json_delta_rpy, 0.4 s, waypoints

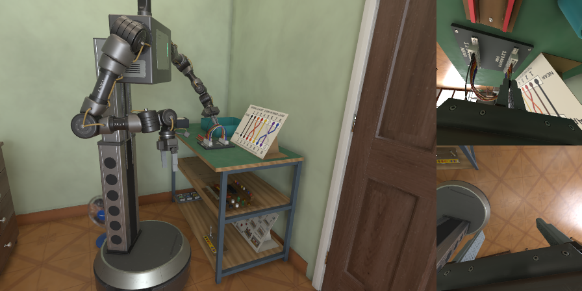R 224 -273 865, 11 -19 -98, 56 -80 22, 110. L 383 461 912, 44 -49 -75, 83 55 13, 5. Base. Camera 459 -1265 1265, -3 96 -28, 100 5 5

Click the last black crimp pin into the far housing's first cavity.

{"right": {"position": {"x": 0.3, "y": -0.5, "z": -0.3}}, "left": {"position": {"x": 29.7, "y": -17.5, "z": -45.6}, "rotation": {"roll": -6.3, "pitch": 4.6, "yaw": 3.0}, "grip": 0.00}}
